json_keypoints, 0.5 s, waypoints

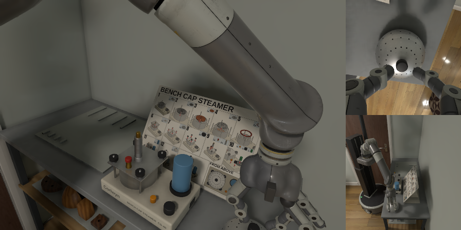R 645 -363 924, 4 -6 -100, 57 -82 7, 33, tips 0 -29 176, 30 124 157, 0 27 178, -30 123 158. Base. Camera 282 -511 1342, 51 73 -45, 84 -54 7
{"arm": {"points": [640.0, -355.8, 1043.5, 629.7, -340.9, 921.9, 660.2, -384.5, 925.6], "thumb": [0.0, -29.1, 175.9], "index": [30.3, 124.2, 157.4], "middle": [0.0, 27.5, 177.8], "ring": [-30.3, 123.4, 158.3]}, "base": [0.0, 0.0, 0.000]}

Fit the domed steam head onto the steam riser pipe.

{"arm": {"points": [639.2, -355.6, 1016.7, 628.9, -340.6, 895.1, 659.6, -384.5, 899.0], "thumb": [0.0, -29.6, 176.0], "index": [30.3, 124.0, 158.1], "middle": [0.0, 27.8, 177.9], "ring": [-30.3, 125.1, 156.6]}}
